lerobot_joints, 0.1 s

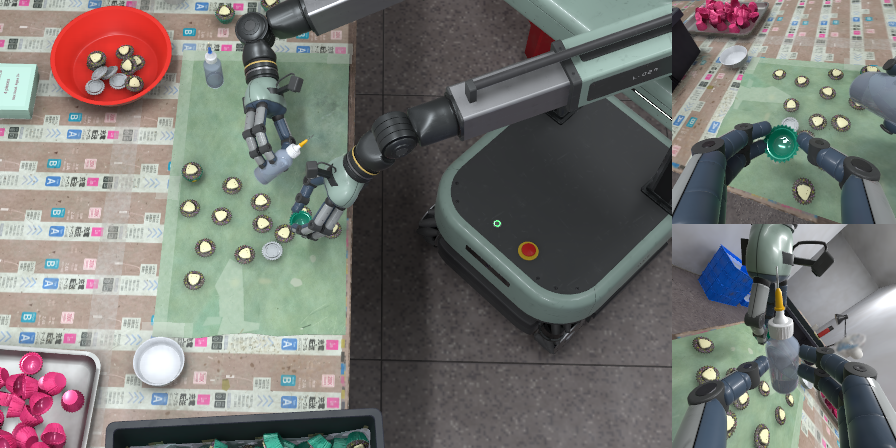R joints 28 74 179 82 -81 -69, 692 -244 151, 56 81 -18, 57 -21 79, 29, tips 0 -24 146, 12 23 146, -12 22 147. L joints -25 83 163 -2 -41 80, 724 -143 115, 62 -27 -74, -54 -83 -15, 29, tips 0 22 145, 12 -22 146, -12 -25 147. Torso joints 596. Camera 1260 504 1755, -31 -32 -89, -72 69 0
{"right_j1.pos": 28.3, "right_j2.pos": 73.7, "right_j3.pos": 178.6, "right_j4.pos": 81.6, "right_j5.pos": -81.3, "right_j6.pos": -68.7, "right_grip.pos": 23, "right_thumb_x.pos": 0.0, "right_thumb_y.pos": -24.0, "right_thumb_z.pos": 145.6, "right_index_x.pos": 11.5, "right_index_y.pos": 22.6, "right_index_z.pos": 146.2, "right_middle_x.pos": -11.5, "right_middle_y.pos": 21.5, "right_middle_z.pos": 146.9, "left_j1.pos": -25.3, "left_j2.pos": 83.3, "left_j3.pos": 162.8, "left_j4.pos": -1.7, "left_j5.pos": -41.1, "left_j6.pos": 79.8, "left_grip.pos": 23, "left_thumb_x.pos": 0.0, "left_thumb_y.pos": 22.5, "left_thumb_z.pos": 144.9, "left_index_x.pos": 11.5, "left_index_y.pos": -21.5, "left_index_z.pos": 145.8, "left_middle_x.pos": -11.5, "left_middle_y.pos": -25.5, "left_middle_z.pos": 146.6, "t1.pos": 595.8}

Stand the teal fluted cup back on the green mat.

{"right_j1.pos": 29.7, "right_j2.pos": 72.6, "right_j3.pos": 168.6, "right_j4.pos": 79.9, "right_j5.pos": -83.0, "right_j6.pos": -57.4, "right_grip.pos": 11, "right_thumb_x.pos": 0.0, "right_thumb_y.pos": -16.9, "right_thumb_z.pos": 143.6, "right_index_x.pos": 11.5, "right_index_y.pos": 16.7, "right_index_z.pos": 144.5, "right_middle_x.pos": -11.5, "right_middle_y.pos": 16.4, "right_middle_z.pos": 145.6, "left_j1.pos": -21.4, "left_j2.pos": 82.9, "left_j3.pos": 183.7, "left_j4.pos": 3.0, "left_j5.pos": -40.7, "left_j6.pos": 72.8, "left_grip.pos": 11, "left_thumb_x.pos": 0.0, "left_thumb_y.pos": 20.3, "left_thumb_z.pos": 144.4, "left_index_x.pos": 11.5, "left_index_y.pos": -22.1, "left_index_z.pos": 145.8, "left_middle_x.pos": -11.5, "left_middle_y.pos": -20.8, "left_middle_z.pos": 145.6, "t1.pos": 595.8}
